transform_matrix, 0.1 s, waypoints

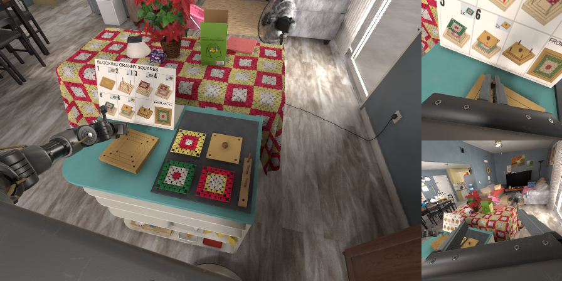R 466 -424 1402, 86 50 -7, 51 -86 6, 110. L 630 596 882, 74 18 -64, 23 -97 0, 7. Base. Camera 123 20 1584, 59 17 -79, 27 -96 0
right matrix: 0.029 0.508 0.861 0.466 0.089 -0.859 0.504 -0.424 0.996 0.062 -0.070 1.402; gripper: 0.110
left matrix: 0.627 0.234 0.743 0.630 0.147 -0.972 0.182 0.596 0.765 -0.005 -0.644 0.882; gripper: 0.007
base: 0.000 0.000 0.000

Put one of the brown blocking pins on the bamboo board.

left matrix: 0.627 0.234 0.744 0.630 0.147 -0.972 0.182 0.595 0.765 -0.005 -0.644 0.872; gripper: 0.000
base: 0.000 0.000 0.001
